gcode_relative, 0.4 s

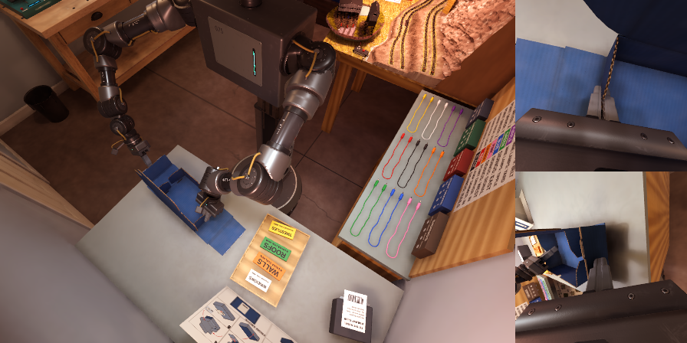R 522 -217 87, 16 61 -78, 9 -80 -60, 0. L 531 114 24, 45 -4 -89, -4 -100 2, 3. Base. Camera 663 536 1088, -36 -32 -88, -63 78 -3

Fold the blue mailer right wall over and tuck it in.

T1 G91 G1 X1.1 Y60.4 Z26.7 A-1.1 B-6.9 C-0.1 S40.0
T2 G91 G1 X0.0 Y0.0 Z0.0 A0.0 B0.0 C0.0 S0.5
